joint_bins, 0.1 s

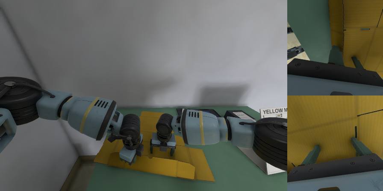R joints 114 16 -108 86 90 -72 71, 516 -52 15, 1 0 -100, -2 -100 0, 95. L joints 131 22 -119 110 -83 64 -24, 435 83 66, 2 0 -100, 96 -29 2, 0. Torso joints 431. Base. Camera 189 10 529, 88 10 -46, 11 -99 0

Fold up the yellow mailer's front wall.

128 128 128 128 128 128 128 223 134 134 130 134 134 131 99 0 128 128 128 128
